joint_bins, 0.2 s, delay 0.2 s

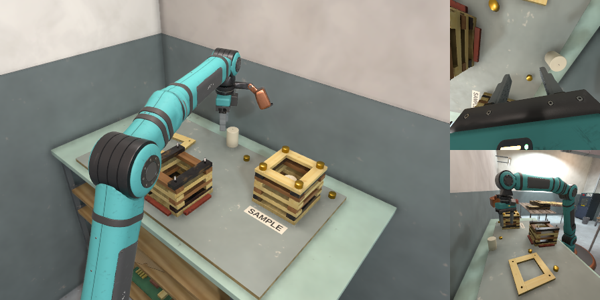R joints -25 21 70 0 89 75, 792 338 166, 0 0 -100, 77 64 0, 59. Base. Camera 43 -439 789, 58 59 -57, 73 -69 2

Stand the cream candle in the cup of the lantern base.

128 139 113 128 132 148 137 128 128 128
